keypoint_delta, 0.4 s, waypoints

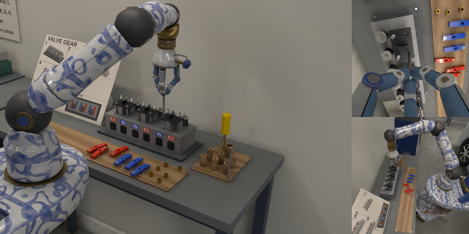R -19 522 1314, -2 100 -1, -95 -2 -31, 2, tips 0 -9 146, 8 5 146, -8 5 146. Base. Camera 737, 2 43 90, 100 -4 0

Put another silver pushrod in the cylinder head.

R500540500496499498505499501t500510494i486492491m513492492 B500500500
